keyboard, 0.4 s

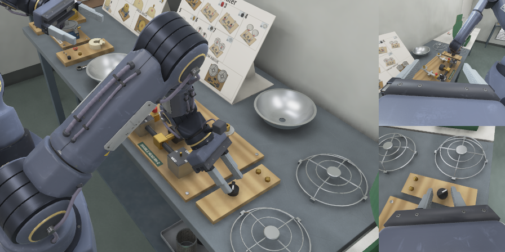R 99 728 644, 58 72 -39, -56 0 -83, 45. L -273 469 946, 88 26 -40, -43 7 -90, 110. Base. Camera 765, 0 65 76, 100 1 0

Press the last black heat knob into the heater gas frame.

R> d2 f14 s2
